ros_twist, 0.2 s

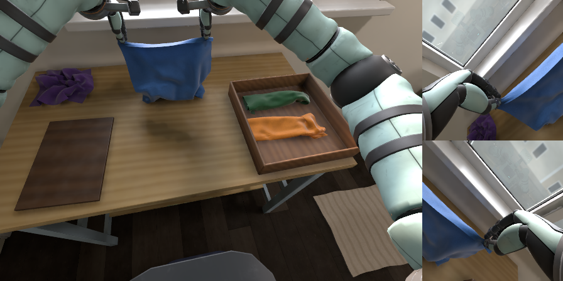R 696 -106 227, 13 0 -99, 99 0 13, 0, tips 12 35 103, 18 46 105, 4 45 104. L 696 104 227, 14 0 -99, -99 0 -14, 0, tips 13 -36 102, 18 -46 105, 4 -46 104. Base. Camera 202 -16 491, 53 -14 -84, -18 -98 5

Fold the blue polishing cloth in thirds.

right_twist: {linear: {x: -0.089, y: 0.001, z: -0.071}, angular: {x: -0.01, y: -0.05, z: 0.00}}
right_gripper: {position: 0.000}
right_thumb: {thumb_x: 0.000, thumb_y: 0.000, thumb_z: 0.000}
right_index: {index_x: 0.000, index_y: 0.000, index_z: 0.000}
right_middle: {middle_x: 0.000, middle_y: 0.000, middle_z: 0.000}
left_twist: {linear: {x: -0.089, y: -0.002, z: -0.069}, angular: {x: 0.01, y: -0.04, z: 0.00}}
left_gripper: {position: 0.000}
left_thumb: {thumb_x: 0.000, thumb_y: 0.000, thumb_z: 0.000}
left_index: {index_x: 0.000, index_y: 0.000, index_z: 0.000}
left_middle: {middle_x: 0.000, middle_y: 0.000, middle_z: 0.000}
cmd_vel: {linear: {x: 0.000, y: 0.000}, angular: {z: 0.00}}
